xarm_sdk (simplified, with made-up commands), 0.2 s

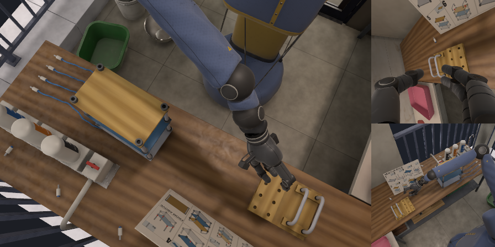R 790 287 267, 28 65 -71, -28 -65 -71, 40, tips 0 -33 176, 15 29 177, -15 29 177. Base. Camera 984 83 1112, -25 -14 -96, -47 88 0
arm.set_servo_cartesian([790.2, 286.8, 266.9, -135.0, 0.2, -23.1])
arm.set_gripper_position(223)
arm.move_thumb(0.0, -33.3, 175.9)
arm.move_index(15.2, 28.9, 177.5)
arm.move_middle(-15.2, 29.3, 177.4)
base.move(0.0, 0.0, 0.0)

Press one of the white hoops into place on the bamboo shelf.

arm.set_servo_cartesian([792.0, 321.0, 225.0, -134.7, -0.1, -16.5])
arm.set_gripper_position(234)
arm.move_thumb(0.0, -33.8, 176.4)
arm.move_index(15.2, 32.1, 177.9)
arm.move_middle(-15.2, 32.4, 177.8)
base.move(0.2, 0.0, 0.0)
